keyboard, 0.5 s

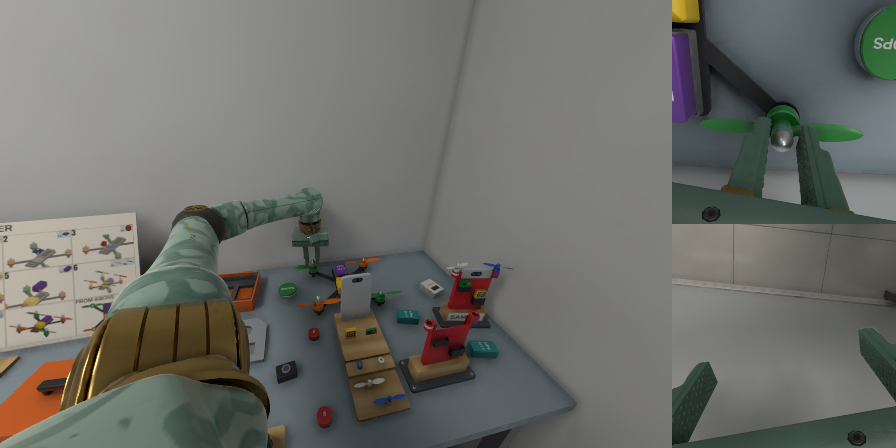R 439 364 -276, 0 100 0, -50 0 86, 110. L -78 440 609, 0 100 0, -100 0 -2, 22. Base. Head 60 26. Camera 501, 0 44 90, 100 0 0

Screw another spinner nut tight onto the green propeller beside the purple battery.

L> q55
